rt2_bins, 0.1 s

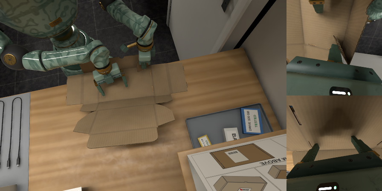R 526 31 818, 36 -11 -93, 28 96 0, 105. L 536 204 851, 10 -17 -98, -80 57 -19, 0. Base. Camera 879 -12 1578, -30 16 -94, 61 79 -6

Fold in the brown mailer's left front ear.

0 128 128 128 128 128 128 11 122 127 126 128 131 125 254 128 128 128
